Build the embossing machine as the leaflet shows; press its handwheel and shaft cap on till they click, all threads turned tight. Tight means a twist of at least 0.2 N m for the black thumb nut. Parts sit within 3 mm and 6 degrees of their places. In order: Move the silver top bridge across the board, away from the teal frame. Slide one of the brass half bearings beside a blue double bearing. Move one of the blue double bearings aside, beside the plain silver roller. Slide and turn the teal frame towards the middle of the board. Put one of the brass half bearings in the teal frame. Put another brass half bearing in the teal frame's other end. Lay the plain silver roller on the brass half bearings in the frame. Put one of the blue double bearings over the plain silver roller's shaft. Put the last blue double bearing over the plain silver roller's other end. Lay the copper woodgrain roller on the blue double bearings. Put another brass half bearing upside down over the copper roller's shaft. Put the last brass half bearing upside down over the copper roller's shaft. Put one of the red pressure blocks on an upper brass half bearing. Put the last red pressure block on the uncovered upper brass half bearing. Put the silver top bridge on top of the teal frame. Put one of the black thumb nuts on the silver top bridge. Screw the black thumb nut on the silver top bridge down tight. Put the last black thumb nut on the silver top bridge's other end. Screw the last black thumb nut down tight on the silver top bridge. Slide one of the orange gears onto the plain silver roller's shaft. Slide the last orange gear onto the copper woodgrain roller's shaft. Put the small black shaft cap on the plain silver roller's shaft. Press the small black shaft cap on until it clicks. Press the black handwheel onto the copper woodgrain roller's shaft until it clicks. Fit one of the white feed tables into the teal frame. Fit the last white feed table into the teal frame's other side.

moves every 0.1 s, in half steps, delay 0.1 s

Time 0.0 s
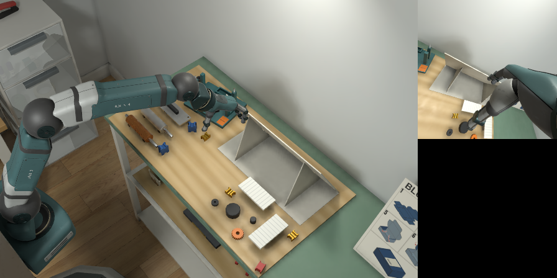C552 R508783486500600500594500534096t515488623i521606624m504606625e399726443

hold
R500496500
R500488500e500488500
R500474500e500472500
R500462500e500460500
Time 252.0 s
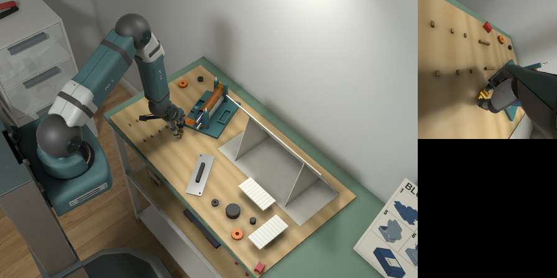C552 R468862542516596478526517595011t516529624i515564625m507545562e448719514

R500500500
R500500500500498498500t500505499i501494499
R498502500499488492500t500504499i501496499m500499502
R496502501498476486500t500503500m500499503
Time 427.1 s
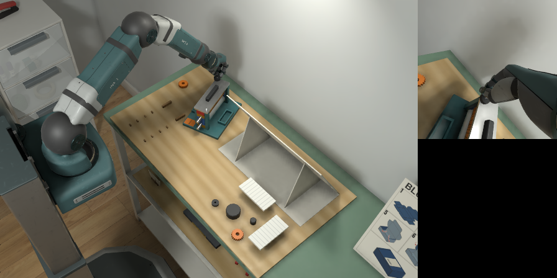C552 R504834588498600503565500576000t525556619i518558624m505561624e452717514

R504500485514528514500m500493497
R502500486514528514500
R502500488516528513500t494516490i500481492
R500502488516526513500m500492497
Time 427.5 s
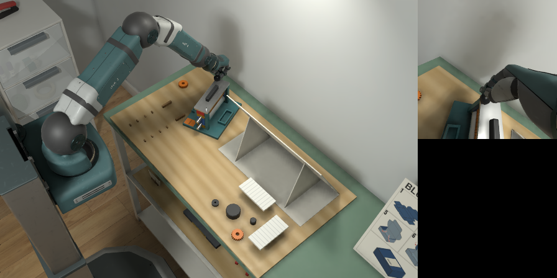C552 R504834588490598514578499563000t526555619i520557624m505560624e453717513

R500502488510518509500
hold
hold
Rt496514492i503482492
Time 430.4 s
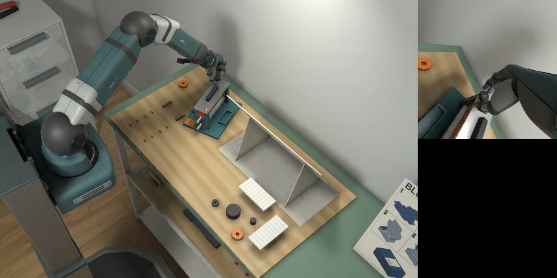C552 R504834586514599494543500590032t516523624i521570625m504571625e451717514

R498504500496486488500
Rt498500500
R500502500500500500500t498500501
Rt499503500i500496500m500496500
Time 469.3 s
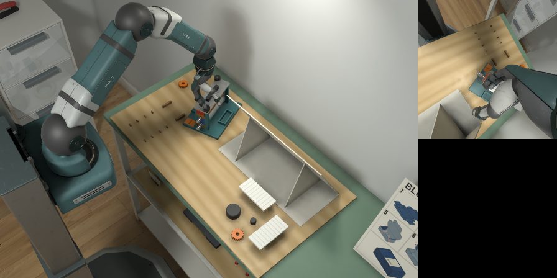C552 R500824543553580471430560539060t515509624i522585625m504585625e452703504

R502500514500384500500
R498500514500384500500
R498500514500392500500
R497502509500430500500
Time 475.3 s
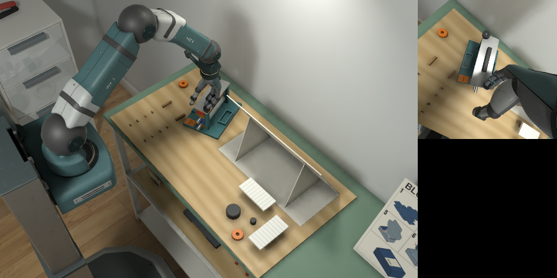C552 R489824544453580462562560551060t515509624i521585625m504585625e454703501

R513500492500380500500
R515500493500380500500
R516500497500380500500
R514500502500382500500
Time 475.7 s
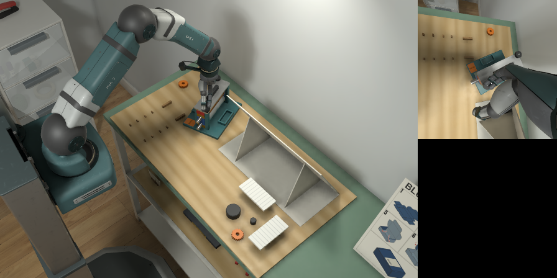C552 R494824541499580440501560580060t515509624i521585625m504585625e453704503

R515500504500382500500
R513500506500382500500
R512500510500380500500
R510500512500382500500
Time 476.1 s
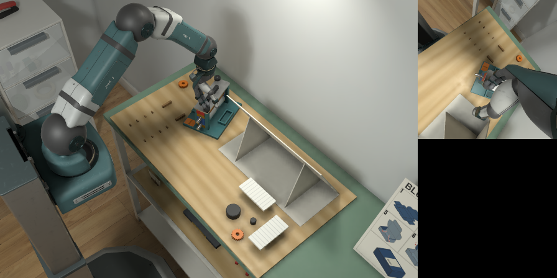C552 R499824542545580460440560553060t515509624i521585625m504585625e452703504

R506500513500384500500
R502500514500384500500
R498500514500382500500
R498500514500392500500
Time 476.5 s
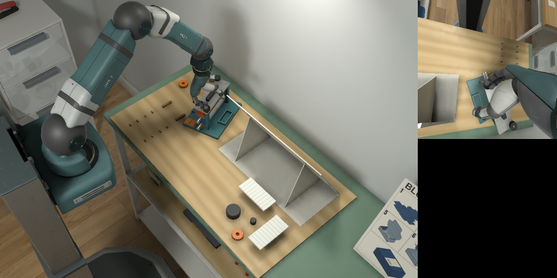C552 R501824547560580508421560490060t515509624i521585625m504585625e451701504

R500502510500432500500
R501504504500472500500
R500512500
R500516500
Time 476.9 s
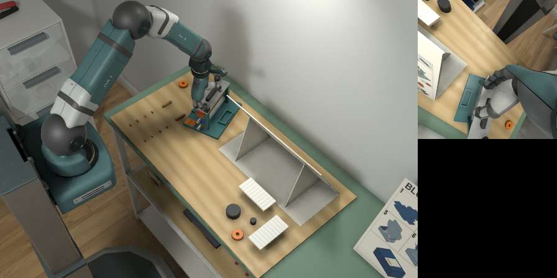C552 R500825550548580536436560452060t515509624i521585625m504585625e450701503

R500514500
hold
Ri500504501m500503501
Ri500505501m500504501
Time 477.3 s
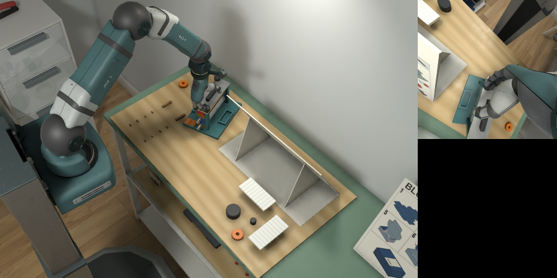C552 R499826550548580536436560451057t515509624i521581625m504581625e451702503

R504510501502508500500i500506501m500505501
R506510497502548498500i500507501m500506501
R507510493502590498500i500508501
R504512487500612500500i500509500m500506501
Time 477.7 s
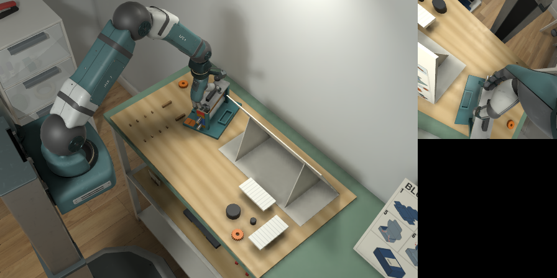C552 R500826549552580530431560460057t516509624i521580626m504582625e451702504

R502512486500618500500i500509500
R498512486502620498500i500510499
R496512487502620498500i500511499m499506501
R492512489500620500500i500512499m499507501
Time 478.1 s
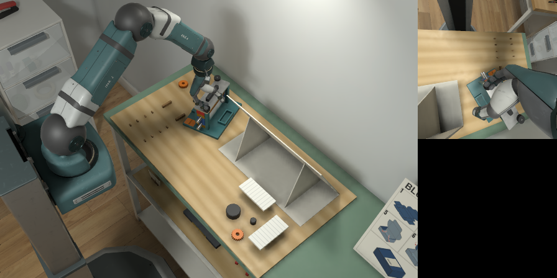C552 R500826544557580482424560523057t516509624i521581626m505583625e452704505

R490512491500620500500
R487512494500622500500i500512499
R487512496500624500500i500513500
R486512500500622500500m499508502
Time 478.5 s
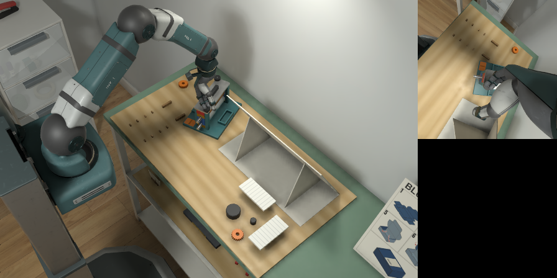C552 R496826541524580445468560573058t516509624i521581625m504583625e453705504

R486512502500622500500i500514500
R487512506500622500500
R489512508500622500500i501515499m499509501
R492514512500622502500i501515499
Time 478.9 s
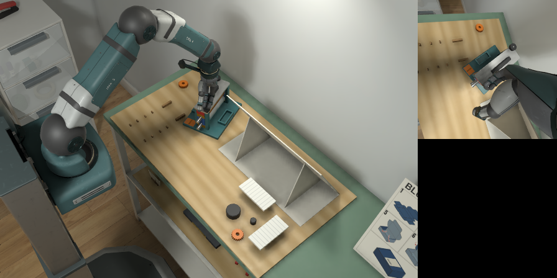C552 R491825542474580446535560572058t516509624i521582626m504583625e454704503

R494512513498620502500i501516499
R496512515498620502500
R498512514498620502500i501516499m499509501
R503514516498618502500i501517498m499510501
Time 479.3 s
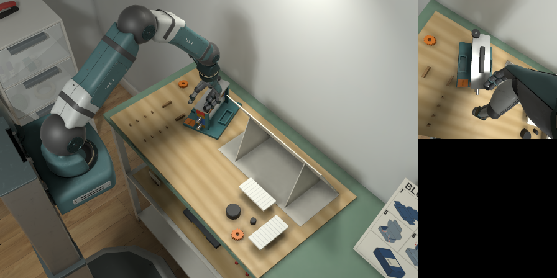C552 R488825546443580485578559521058t516509624i521582626m504583625e454702501

R507514515498616502500
R508514513498616502500
R510514511498616502500i502517499m500510501
R513514508498616502500
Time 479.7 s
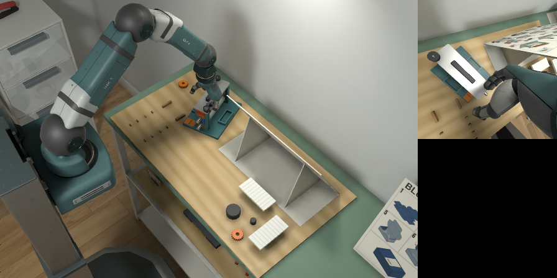C552 R490825551450580533568560457059t516509624i520584625m503584625e453701501

R515514506498616502500
R514516502498614502500m500509500
R516516497500616502500
R515516495500616500500m500508500
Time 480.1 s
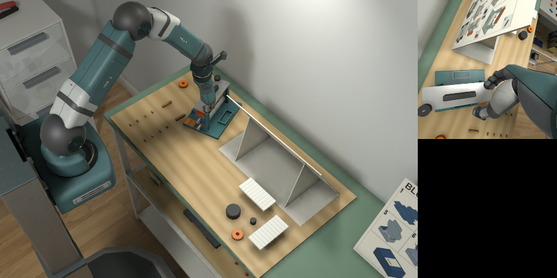C552 R494825553490580559514560422061t516509624i521584625m504585626e452700501

R513514494500608500500
R507506495500570502500
R501498496500528500500m500506500
R499496496
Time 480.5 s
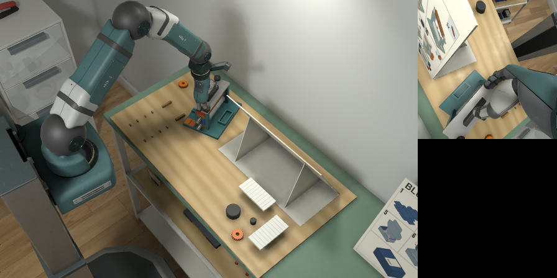C552 R498825552530580552461561431062t516509624i521586626m504588625e451700503

R497500496500494500500i501511498m500501500
R494504499500456500500i501507498m500494500
R490506504498414500500i500503499m500493500
R488504504500392500500i500501500
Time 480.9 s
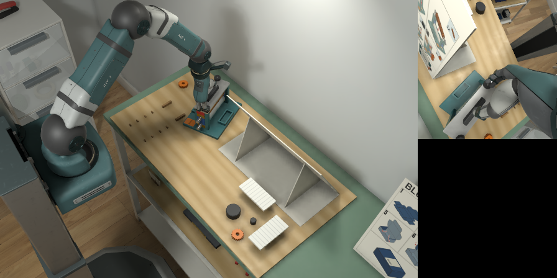C552 R498824552525580555468561427068t516509624i522593625m504590625e450700502

R488504502500388500500i501499501
R488504500500388500500i501497501m500499500
R488504498500386500500i501496501
R487504496502386500500i500495501
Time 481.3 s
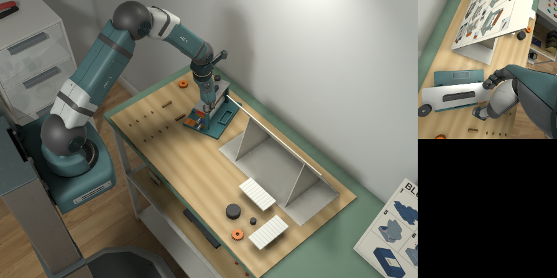C552 R493824553478580556529560425065t515509624i521592625m504585625e451699501

R488504492502386500500i500494500
R490502489502386500500i500495500
R491500485500386500500
R495500485500386500500i499498500
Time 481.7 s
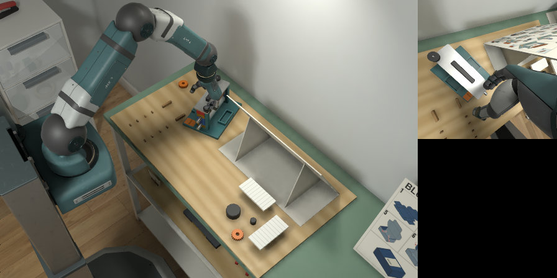C552 R489825550444580522574560471061t515509624i522586625m504585625e453701500

R500500486500384500500
R502500486500384500500
R506500485500384500500
R508500487500382500500
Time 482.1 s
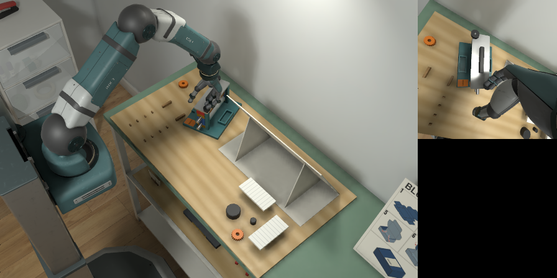C552 R489824545446580473572560536060t515509624i521584625m504585625e454702501

R510500488500382500500
R513500492500382500500
R515500493500382500500
R516500497500382500500
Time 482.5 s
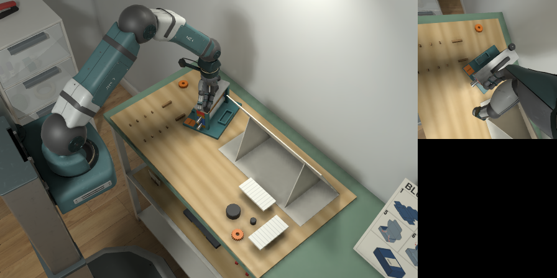C552 R492824541485580442520560577060t515509624i521584625m504585625e454704503

R514500500500382500500
R515500504500380500500
R513500506500380500500
R512500510500382500500
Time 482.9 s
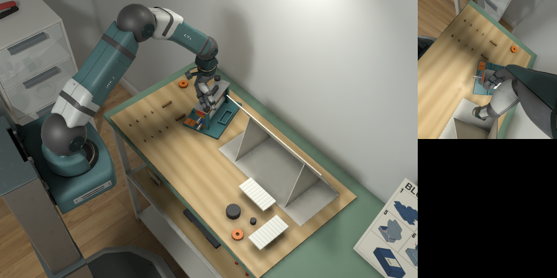C552 R497824542535580451454560566060t515509624i521584625m504585625e452704504

R510500512500382500500
R506500513500384500500
R504500513500384500500
R500500514500384500500
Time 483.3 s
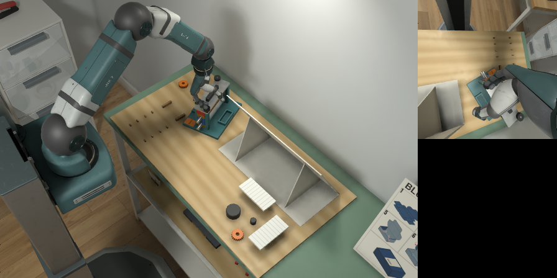C552 R501824546560580494421560509060t515509624i521584625m504585625e451702504

R498500514500392500500
R497502509500432500500
R499504504500474500500
R500510502
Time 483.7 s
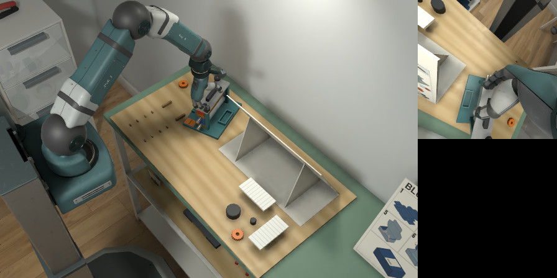C552 R500825550550580534434560455060t515509624i521584625m504585625e450701503

R500516500
R500514500
R502512502i501503500
Ri501505500
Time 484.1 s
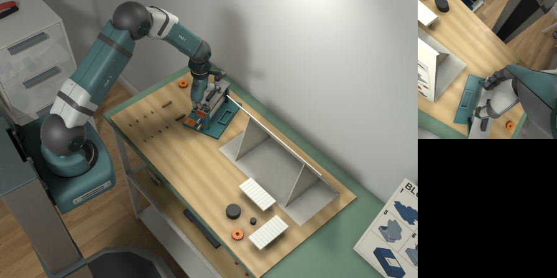C552 R499826550549580535435560453057t515509624i521581625m504582625e451702504

Ri501506501m500504501
R504510501502508500500i501507501m500505501
R505510495502546500500
R507512491502588500500i501508500m499505501
